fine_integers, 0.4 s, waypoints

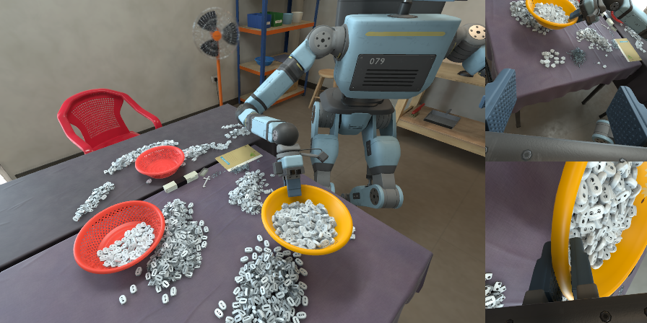R 648 -412 144, 68 15 -71, 70 16 70, 12. L 559 95 374, 24 -90 -35, -95 -30 10, 94. Camera 1162 -513 650, -79 -7 -61, -8 100 -1
64848,-41220,14411,15828,19847,8081,1226,55859,9548,37355,17405,-11901,11097,9400

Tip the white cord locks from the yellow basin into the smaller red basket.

59014,-49579,14758,18053,17034,6972,20,55815,9571,37386,17410,-11904,11104,9400
